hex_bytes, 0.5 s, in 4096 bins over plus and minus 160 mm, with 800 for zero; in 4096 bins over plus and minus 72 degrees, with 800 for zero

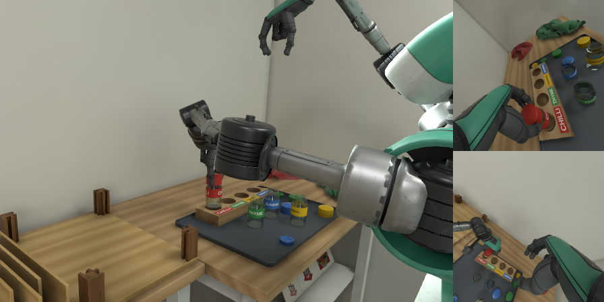R 132 -39 995, 1 100 0, -79 1 61, 45, tips 15 17 124, 24 77 126, 6 77 126, -10 40 66, -21 39 59. L -18 324 993, 0 100 -1, -39 -1 -92, 37, tips 20 -19 125, 24 -70 125, 5 -70 124, -10 -43 56, -22 -42 51. Base. Camera 449, 1 24 97, 100 -5 0

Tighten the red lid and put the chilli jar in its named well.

80080080080080080088480080080080080080080080080080080080080080080080C7FF90B800800800C6C800800800800800800800800800800800800800800800800800800
